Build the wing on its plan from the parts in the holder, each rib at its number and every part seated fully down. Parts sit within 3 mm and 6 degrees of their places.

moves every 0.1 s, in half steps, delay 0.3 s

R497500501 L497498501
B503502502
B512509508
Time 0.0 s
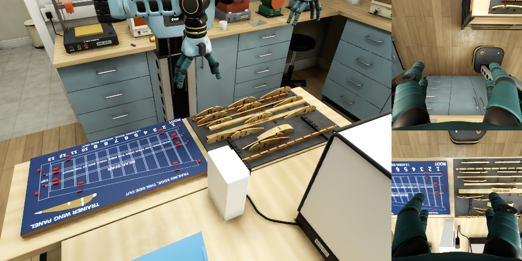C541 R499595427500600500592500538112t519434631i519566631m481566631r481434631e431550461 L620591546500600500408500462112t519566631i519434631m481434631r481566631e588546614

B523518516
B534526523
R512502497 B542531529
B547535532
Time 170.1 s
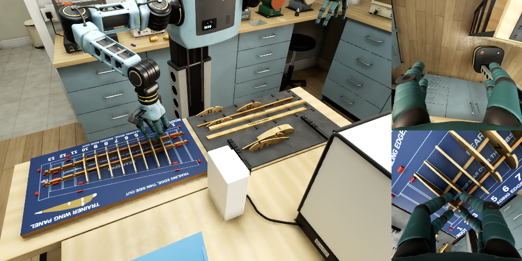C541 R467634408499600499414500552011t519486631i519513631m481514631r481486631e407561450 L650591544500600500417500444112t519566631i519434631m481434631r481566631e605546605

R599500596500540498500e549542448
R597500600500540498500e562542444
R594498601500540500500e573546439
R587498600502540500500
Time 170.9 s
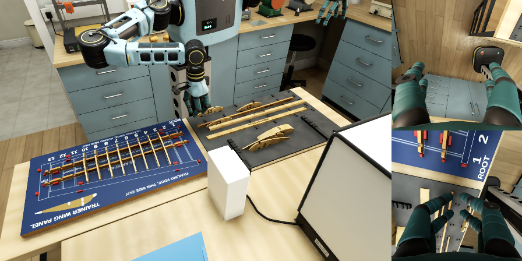C541 R499634437499600499445500583011t519486631i519513631m481514631r481486631e424574434 L650591544500600500417500444112t519566631i519434631m481434631r481566631e605546605

R533518546
R521520532
R513516520
R504510511
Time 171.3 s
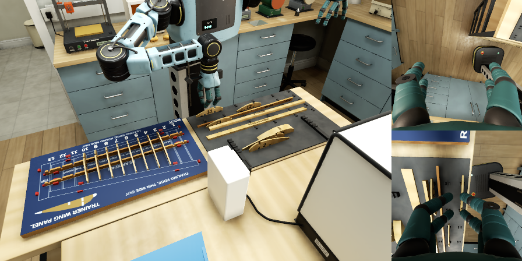C541 R510634451499600499460500591011t519486631i519513631m481514631r481486631e437582429 L650591544500600500417500444112t519566631i519434631m481434631r481566631e605546605

hold
hold
hold
hold
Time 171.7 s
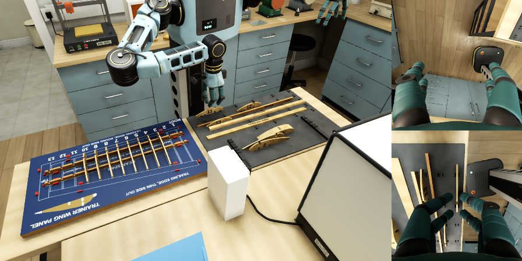C541 R513637455500600500461500592011t519486631i519513631m481514631r481486631e442585428 L650591544500600500417500444112t519566631i519434631m481434631r481566631e605546605

hold
hold
R496500499
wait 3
R500510500
R502520502
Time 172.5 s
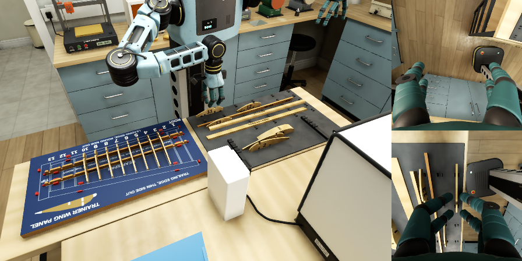C541 R513638455500600500461500592011t519486631i519513631m481514631r481486631e442585428 L650591544500600500417500444112t519566631i519434631m481434631r481566631e605546605

R502530502500502500500
R500536502
R498534500
R498526500500500500500
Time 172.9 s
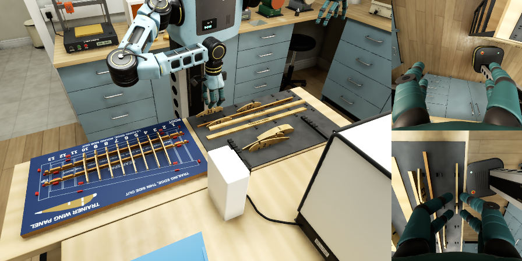C541 R514640455500600500461500592011t519486631i519513631m481514631r481486631e442586428 L650591544500600500417500444112t519566631i519434631m481434631r481566631e605546605

R498514500
R496506501
hold
hold
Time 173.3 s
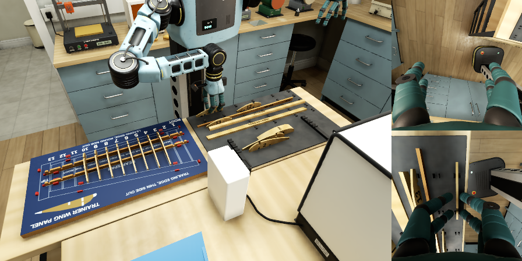C541 R514645455500600500461500592011t519486631i519513631m481514631r481486631e442588429 L650591544500600500417500444112t519566631i519434631m481434631r481566631e605546605

hold
Rt500505500i500494499m500496500r500504500
hold
Rt500505500i500494500m500496500r500504500
Rt500505500i500495500m500496500r500504500
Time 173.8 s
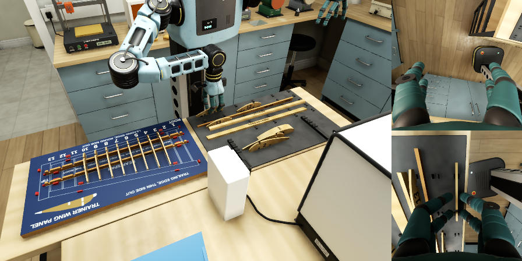C541 R514645455500600500461500592011t519486631i519513631m481514631r481486631e442588429 L650591544500600500417500444112t519566631i519434631m481434631r481566631e605546605

Rt499500500i500501500m500496500r500504500
Rm500496500r500504500
Rt500503499i500495498m500498499r500502499
Rt500509497i500487495m500490496r500510496
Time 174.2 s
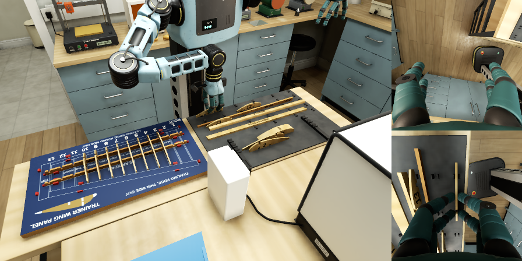C541 R514645455500600500461500592001t519491632i519509632m481509631r481491631e442588429 L650591544500600500417500444112t519566631i519434631m481434631r481566631e605546605

Rt500513494i500481491m500484491r500516491
Rt500514494i500479490m500481490r500519490
Rm500482490
hold
Rr500517491
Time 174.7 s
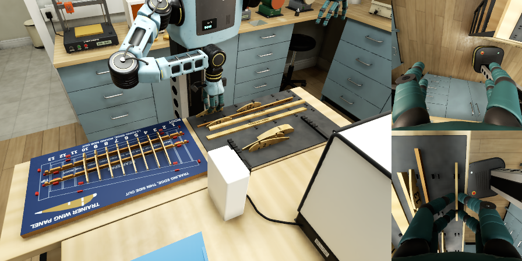C541 R514645455500600500461500592000t518492631i519507631m481508631r481492631e442588429 L650591544500600500417500444112t519566631i519434631m481434631r481566631e605546605

Ri500480489
hold
R498490502
R498476502
R498456500
R498442500
R498438500
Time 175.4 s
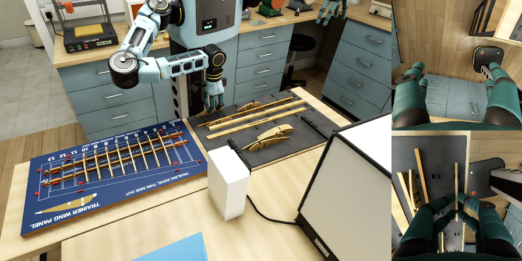C541 R514645455500600500461500592000t518493631i519507631m481507630r481492631e442588429 L650591544500600500417500444112t519566631i519434631m481434631r481566631e605546605

R496442499500498500500
R485460483500490500500
R470480464500480500500
R448494438500468500500
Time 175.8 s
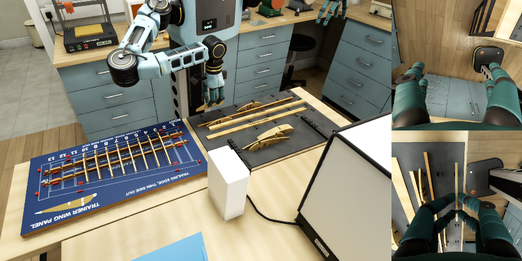C541 R514636455500600500461500592000t518493631i519507631m481507630r481492631e442585428 L650591544500600500417500444112t519566631i519434631m481434631r481566631e605546605

R431498417500462500500
R415500404500458500500
R408500397500458500500
R402500398500456500500t500513493m500483491
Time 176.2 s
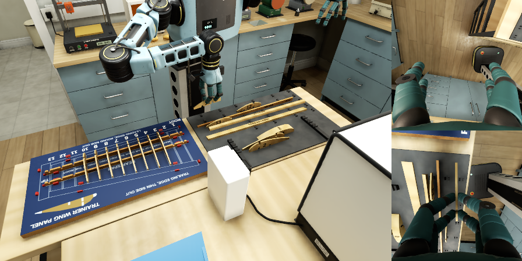C541 R508632448500600500450500586000t518493631i519507631m481507630r481492631e432579430 L650591544499600500417500444112t519566631i519434631m481434631r481566631e605546605

R399498400498456500500
R398498406498456502500
R396498409498456502500
R395498413498456500500
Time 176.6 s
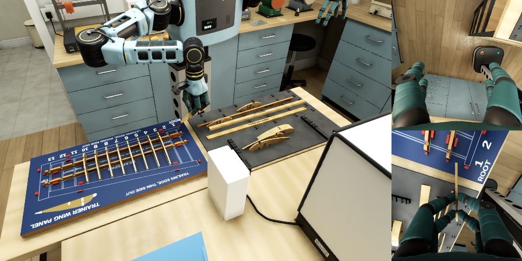C541 R495632433500600501432500573000t518493631i519507631m481507630r481492631e419571438 L650591544500600500417500444112t519566631i519434631m481434631r481566631e605546605

R392500417498456500500
R390500421498456500500
R389500424498456502500
R388498430498456502500e481486531
